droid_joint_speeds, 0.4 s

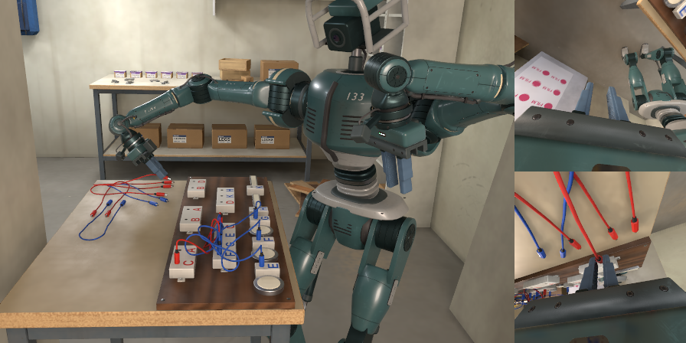R joints 96 82 -120 65 -56 103 -144, 292 -532 921, -38 54 -75, -83 -56 2, 11. L joints 130 53 -117 93 -64 110 13, 412 332 1142, -24 11 -97, -39 -92 -1, 26. Torso joints 412. Base. Camera 1209 678 1432, -72 -62 -31, -66 75 3

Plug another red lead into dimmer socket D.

[0.36, 0.68, 0.42, 1.04, -0.72, -0.25, 1.08, 0.94, 0.00, 0.00, 0.00, 0.00, 0.00, 0.00, 0.00, 0.76, 0.000, 0.000, 0.000, 0.000]
